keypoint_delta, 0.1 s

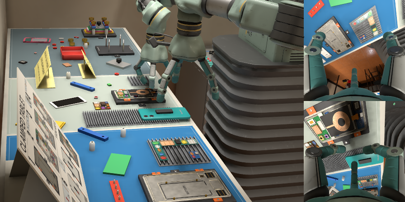R 38 618 1595, 0 100 0, 84 0 -55, 45, tips 0 -31 136, 26 15 132, -26 15 132. L 109 475 1203, 0 100 0, -22 0 97, 142, tips 0 82 147, 71 -41 147, -71 -41 147. Base. Camera 696, 2 39 92, 100 -6 0

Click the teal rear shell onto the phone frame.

R507503486495500501505500501t500500498i499500501m500500501 L500500500 B500500500
